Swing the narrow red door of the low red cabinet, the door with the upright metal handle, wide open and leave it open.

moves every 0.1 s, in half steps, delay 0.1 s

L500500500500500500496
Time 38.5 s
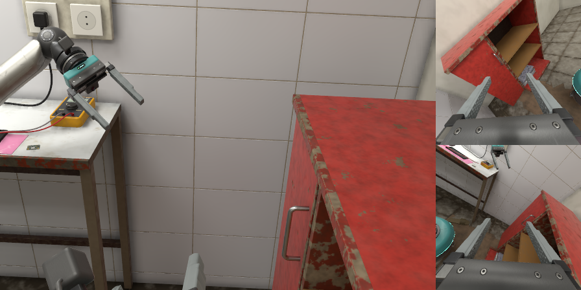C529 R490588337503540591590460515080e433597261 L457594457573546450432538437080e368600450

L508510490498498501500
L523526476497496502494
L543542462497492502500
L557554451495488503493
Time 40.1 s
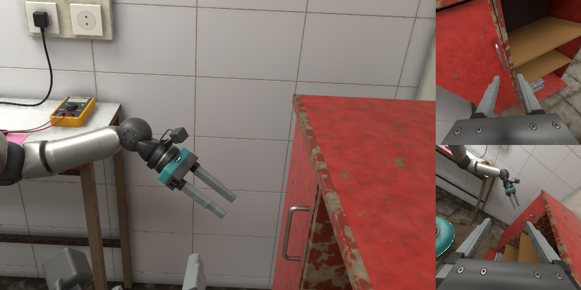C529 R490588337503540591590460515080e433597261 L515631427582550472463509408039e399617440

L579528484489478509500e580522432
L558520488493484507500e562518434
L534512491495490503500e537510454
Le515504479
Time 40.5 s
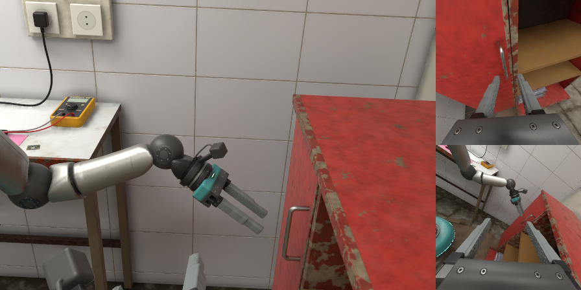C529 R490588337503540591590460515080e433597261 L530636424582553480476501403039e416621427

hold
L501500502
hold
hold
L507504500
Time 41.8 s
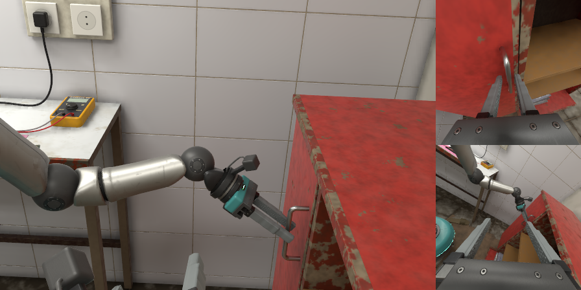C529 R490588337503540591590460515080e433597261 L545642423583553481477500403023e430617421

hold
L501500502
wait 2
L496500505
L485500507502498499500
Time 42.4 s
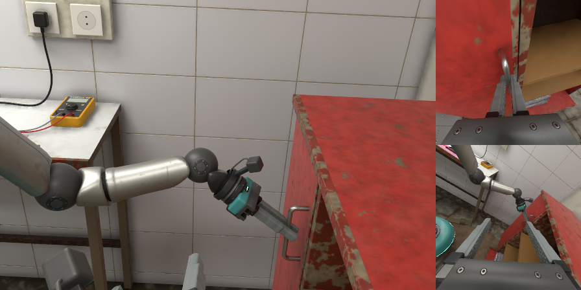C529 R490588337503540591590460515080e433597261 L546642422582553480477499403009e431617420

L469500510502496499500
L448500515
L432502523502494499500e432524518
L419502533500492500500
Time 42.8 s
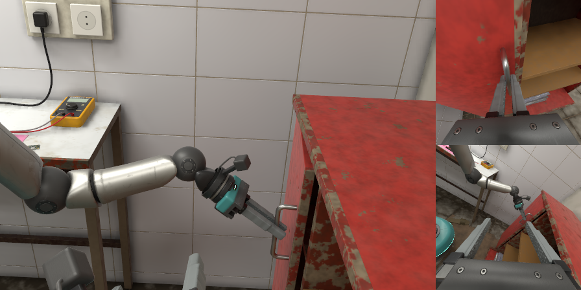C529 R490588337503540591590460515080e433597261 L540642424583553481478499402010e426619421

L411502545500492500500
L408504556500492500500
L411504566500492500500
L417506575501490502500
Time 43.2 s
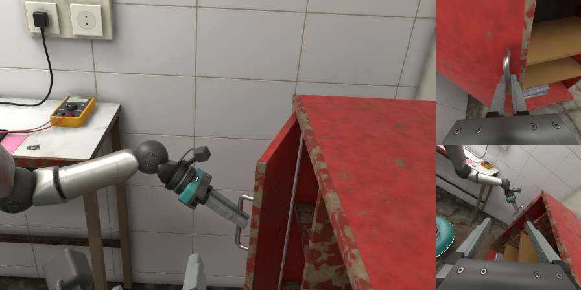C529 R489588337503540592590460515080e433597262 L519641433584552485482500402010e407623426

L423506585499490503500
L430508592499490503500
L438508599499490503500
L448508602499490503500
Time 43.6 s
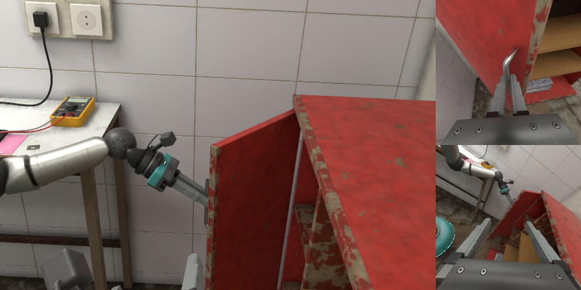C529 R489587337503540592590460515080e433597262 L502641449585552489487501401010e391621432

L458510608498490504500
L466510610498490504500
L476510613498490504500
L485512613498492504500
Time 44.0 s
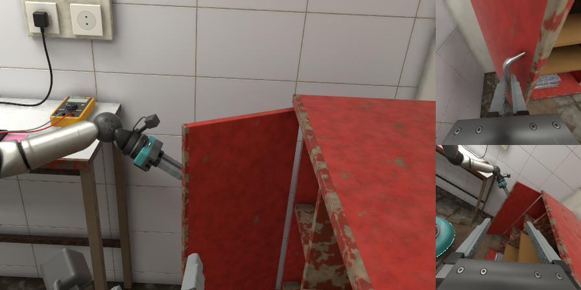C529 R489587337503540592590460515080e433597261 L493641468585552493491501400010e385617438

L495512614498492504500
L502512611499492506500
L510512604499492506500
L515512594498492504510
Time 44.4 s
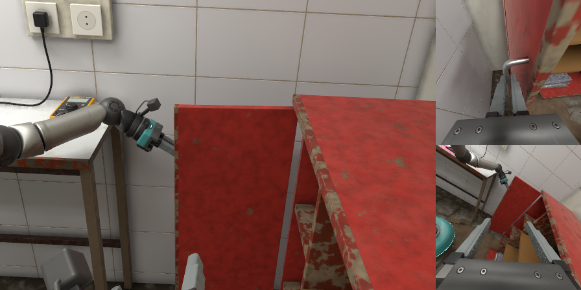C529 R489588337503540591590460515080e433597261 L492640495586552498496501400010e392611447

L516512577
L513504560499496503500
L508498535501496502500
L503500517
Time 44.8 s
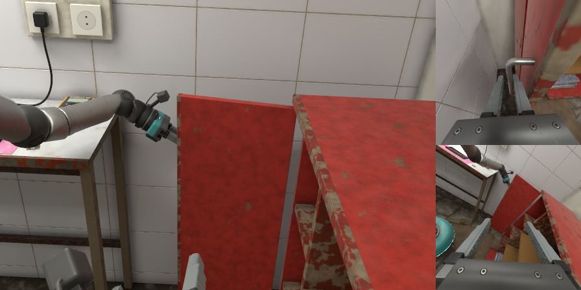C529 R490588337503540591590460515080e433597261 L494642509585553499499500400020e406602454

hold
hold
L496498500
L478490499
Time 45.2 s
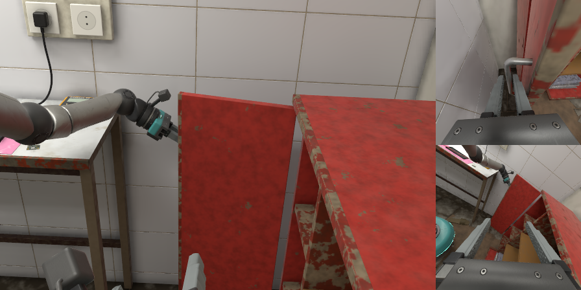C529 R490588337503540591590460515080e433597261 L495642511585553500500500400020e407601455

L457480498
L435466498
L421452494497500499540e412502498
L417442487497500499540e410500494
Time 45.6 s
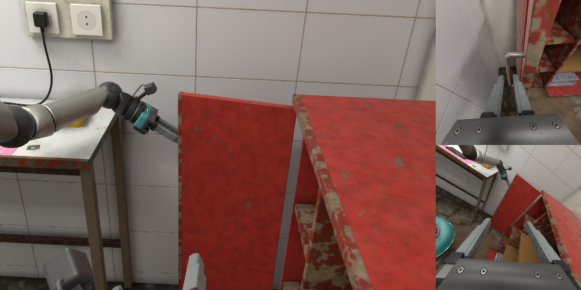C529 R490588337503540591590460515080e433597261 L484636511585553501501501400020e398603454

L419438479500500500540
L427440472500500500540
L438442468499500498538
L455454469
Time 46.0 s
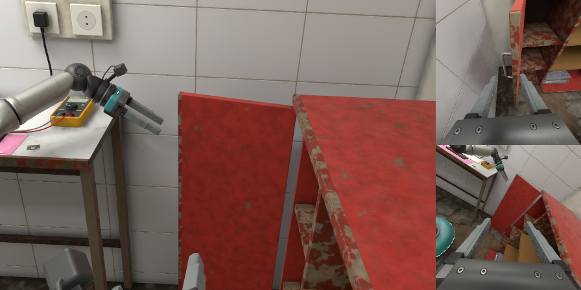C529 R490588337503540591590460515080e433597261 L467622505585553501501500400055e379603452

L471470476
L485486488
hold
hold
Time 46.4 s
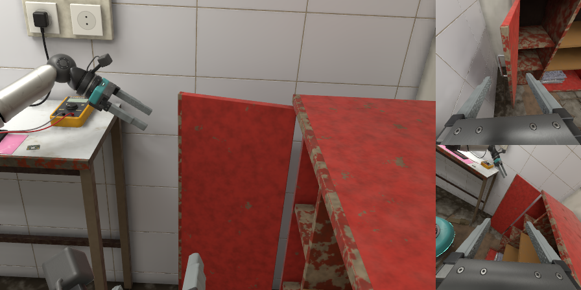C529 R490588337503540591590460515080e433597261 L462617501585553501501500400080e372604449

hold
hold
hold
hold
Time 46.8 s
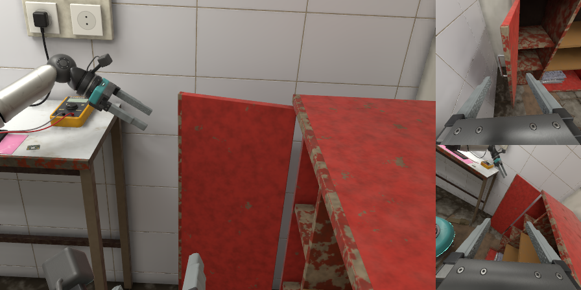C529 R490588337503540591590460515080e433597261 L462617501585553500500500400080e372604449

hold
hold
hold
hold
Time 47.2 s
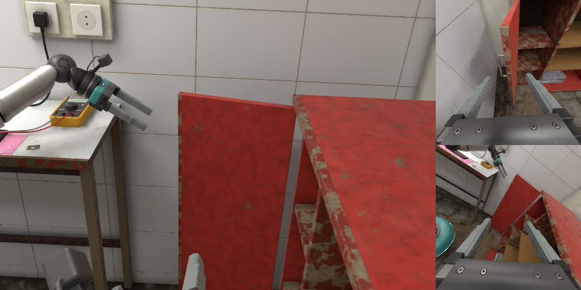C529 R490588337503540591590460515080e433597261 L462617501585553500500500400080e372604449

done
